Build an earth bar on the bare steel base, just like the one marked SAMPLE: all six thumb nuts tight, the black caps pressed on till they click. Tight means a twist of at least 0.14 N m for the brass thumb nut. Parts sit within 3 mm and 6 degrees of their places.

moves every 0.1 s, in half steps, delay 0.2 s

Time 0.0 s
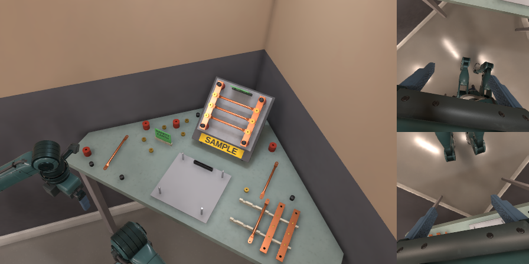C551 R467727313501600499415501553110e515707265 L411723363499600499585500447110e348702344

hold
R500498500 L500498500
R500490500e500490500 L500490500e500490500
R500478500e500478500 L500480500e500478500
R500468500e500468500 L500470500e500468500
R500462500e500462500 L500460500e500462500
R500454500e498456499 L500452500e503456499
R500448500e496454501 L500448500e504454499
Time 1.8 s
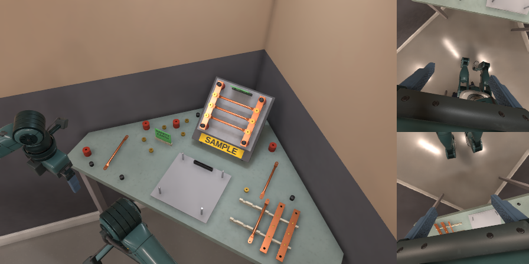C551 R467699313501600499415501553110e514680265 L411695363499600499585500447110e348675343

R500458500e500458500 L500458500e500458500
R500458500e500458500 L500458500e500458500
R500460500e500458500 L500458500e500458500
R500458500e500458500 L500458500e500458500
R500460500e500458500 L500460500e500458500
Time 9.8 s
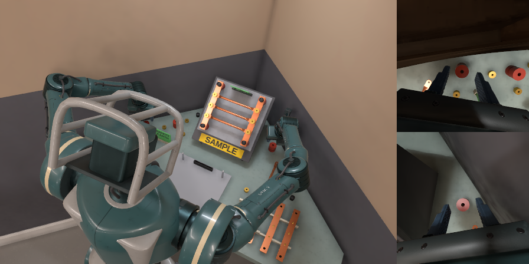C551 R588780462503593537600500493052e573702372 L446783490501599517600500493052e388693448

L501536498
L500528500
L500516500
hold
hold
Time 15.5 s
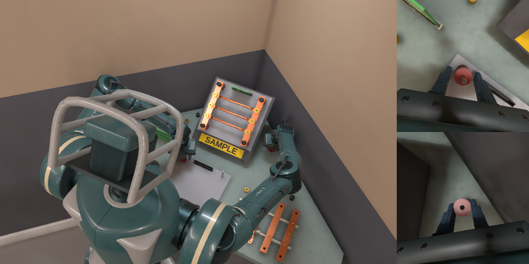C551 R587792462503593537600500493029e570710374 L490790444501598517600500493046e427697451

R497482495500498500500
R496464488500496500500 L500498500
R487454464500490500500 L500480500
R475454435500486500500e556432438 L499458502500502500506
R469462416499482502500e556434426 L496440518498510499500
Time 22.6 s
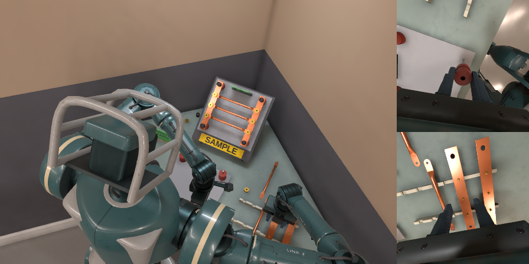C551 R576782370500600500588500453043e590696302 L509773382499600500463500407031e462692436

hold
L499512502
L497524501
L498526499
L498520499
L500518500
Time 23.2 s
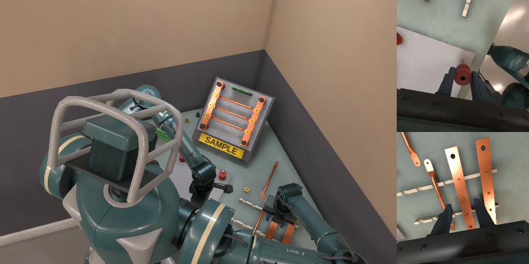C551 R576782370500600500588500453043e590696302 L509775382500600500463499407031e462694435

L500516500
L500510500
hold
hold
L500522500
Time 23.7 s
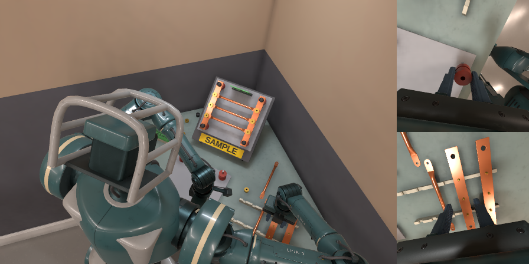C551 R576782370500600500588500453043e590696302 L509780382500600500463500407031e463696435

L498544499e506522494
L498550499e509522490
L498542499500500500515e507524492
L498524499e501516498
L500508500
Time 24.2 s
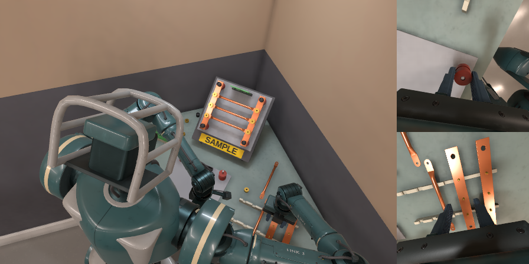C551 R576782370500600500588500453043e590696302 L509787382500600500463500407031e464700434

hold
L500496500
L499480502
L496462505500500500506
L474454515
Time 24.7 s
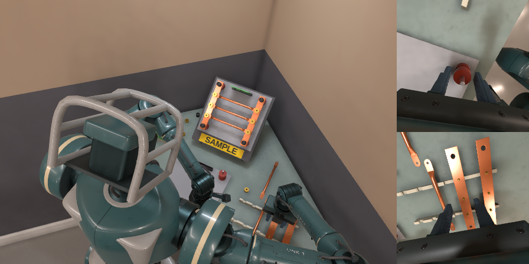C551 R576782370500600500588500453043e590696302 L508790382500600500463500407046e464702433

L446458529
L422470544e433464545
L412480551e419466547
L407488554e412470543
L404494555
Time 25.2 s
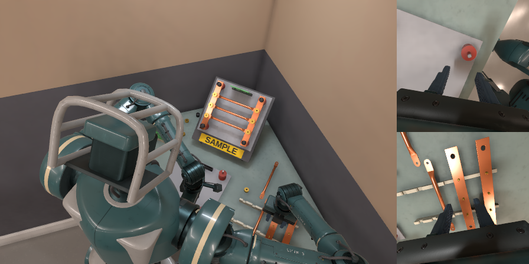C551 R576783370500600500588500453043e590696302 L498780388500600500463500407052e454694441

L404498555
L404498555
L404498555
L404500555502502501500
L404500557e355506495
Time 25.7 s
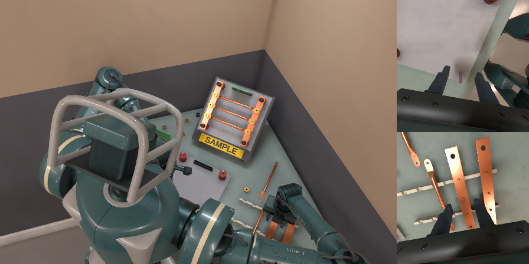C551 R576782370500600500588500453043e590696303 L473778403500600499463499407052e427688451

L404500555e337528478
L402500554e325542456
L403500552e333544433
L402500556e346534416
L402500556e372520403
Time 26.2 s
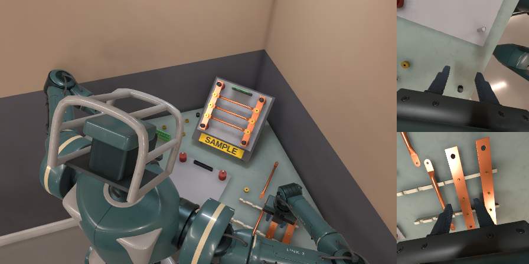C551 R576782370500600500588500453043e590696302 L447778417501600500462500408052e385691447

L402500556
L404500555
L404500555
L402500554
L402500554
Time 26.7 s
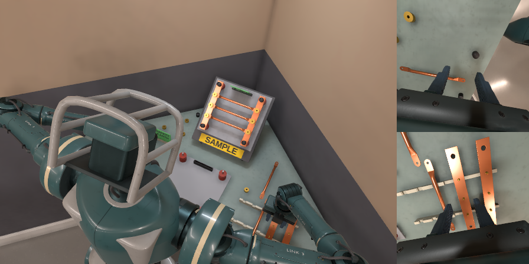C551 R576782370500600500588500453043e590696302 L421777432501600500462500407052e351697421

L404504555
L409506552
L417508547e490506467
L438512535e495510482
L458514524501500503500
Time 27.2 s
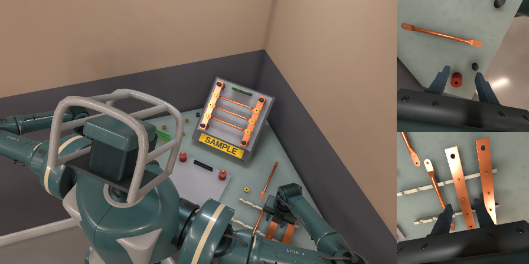C551 R576782370500600500588500453043e590696302 L396778447501600500462500407052e341699402

L479510512
hold
hold
hold
L503516499
L504532499
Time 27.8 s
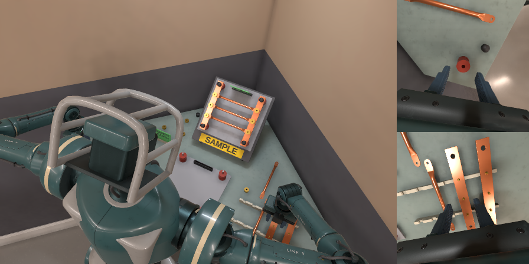C551 R576782370500600500588500453043e590696302 L386781452500600500462500407052e340700399

L503540499
L503538499
L503534499
L500528500
L500516500
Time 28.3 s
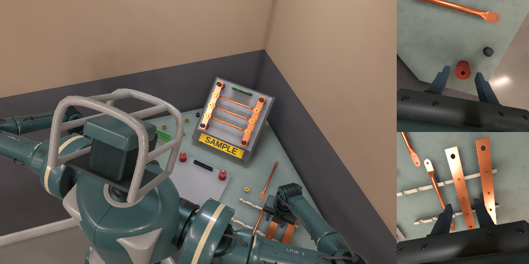C551 R576782370500600500588500453043e590696302 L387788452500600500462500407052e341699403

hold
hold
L498500499500500500460
L500500500500500500460
L500500500500500500460
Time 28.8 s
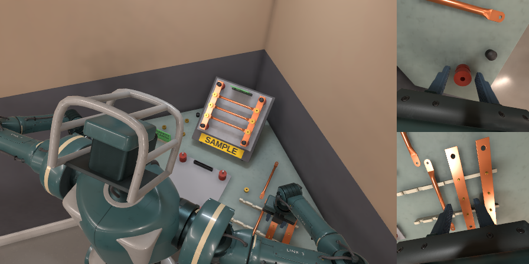C551 R576782370500600500588500453043e590696302 L387792452500600500462500407052e342699405

L500500500500500500460
hold
hold
L500496500
L507480498
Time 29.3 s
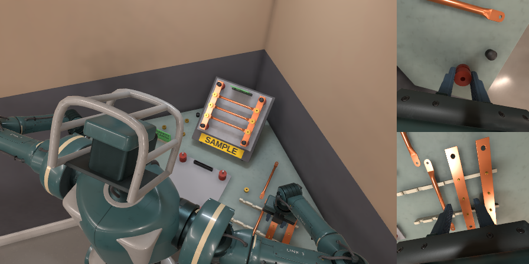C551 R576782370500600500588500453043e590696302 L387792452500600500462500407030e342699405

L518462495
L547456486
L575458476
L594466470
L601474468
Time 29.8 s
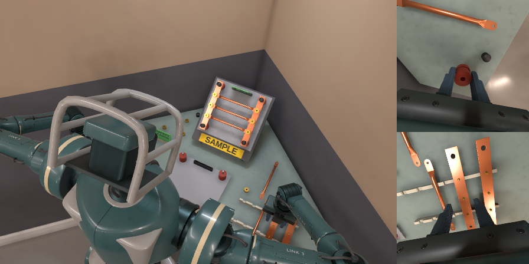C551 R576782370500600500588500453043e590696302 L392786450500600500462500407030e342699404

L602480464
L601484461
L600484457
L598484452
L595484447499500497500e576492577
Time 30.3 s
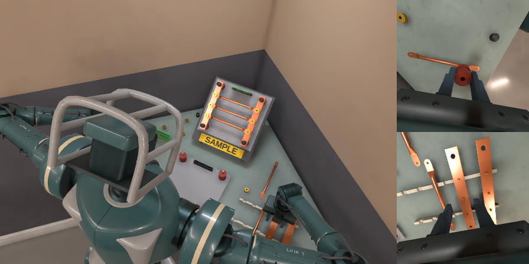C551 R576782370500600500588500453043e590696302 L418779441499600500462500407030e351697421

L593484442e587490575
L589482439e597492572
L587482434
L582484430
L581486427
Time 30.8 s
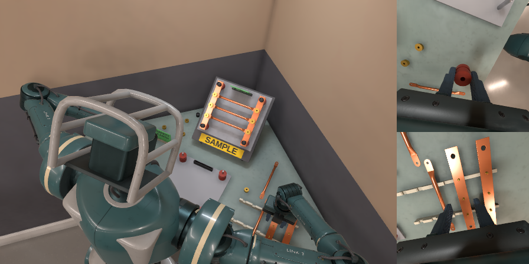C551 R576782370500600500588500453043e590696302 L443774427500600500462500408030e373696441

L577490431
L572494435
L554504450e591510511
L533510469
L515508486
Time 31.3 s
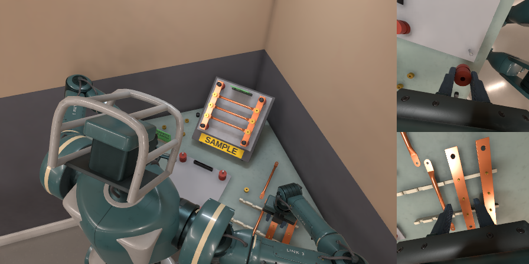C551 R576782370500600500588500453043e590696302 L464771408500600500462500408030e406698452

hold
hold
hold
L500514500
L499528502
